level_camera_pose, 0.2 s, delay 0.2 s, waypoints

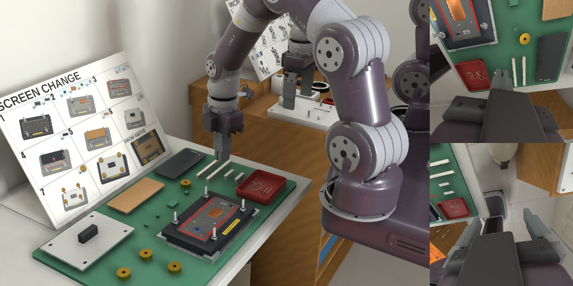R 216 506 1210, 0 100 0, 54 0 84, 94. L 21 588 1053, 0 100 0, -60 0 80, 3. Base. Camera 682, 0 47 88, 100 -1 0
R554626553500600500554500584094 L505647513500600500440500580003 B500500500

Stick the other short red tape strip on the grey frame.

R554626552500600500554500584094 L505647501500600500501500600000
